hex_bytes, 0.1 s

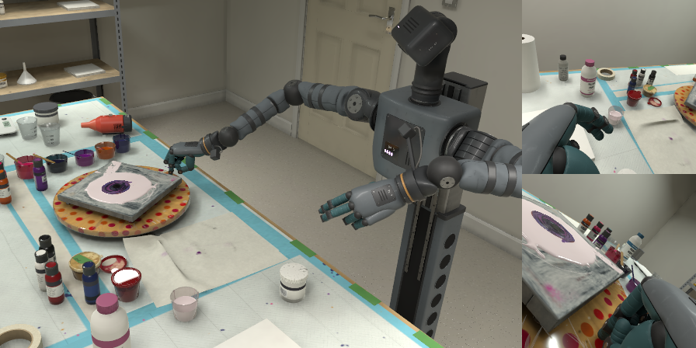R -251 823 1563, -43 90 2, -90 -43 5, 0, tips 21 44 80, 17 49 125, 6 43 74, -10 40 66, -22 39 60. L 191 591 994, -37 71 60, 85 0 52, 76, tips 15 -1 125, 23 -92 126, 6 -92 126, -10 -40 66, -22 -39 60. Camera 873, 2 46 89, 100 -4 0

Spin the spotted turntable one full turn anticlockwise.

78D8B285680A8167E5FFF800800800800800800800800800800800800800800800801800801800800800343800800800800800800800800800800800800800800800
